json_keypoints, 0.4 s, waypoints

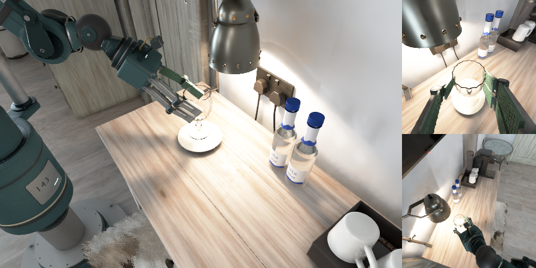R 668 165 941, 75 6 -65, 6 -100 -2, 81. Camera 841 -397 1383, -19 69 -70, 97 22 -6
{"arm": {"points": [577.4, 157.3, 1019.5, 664.6, 215.0, 942.0, 671.0, 114.5, 939.9]}}

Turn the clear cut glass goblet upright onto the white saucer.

{"arm": {"points": [572.6, 161.6, 1009.5, 663.8, 210.4, 935.3, 669.9, 125.9, 935.7]}}
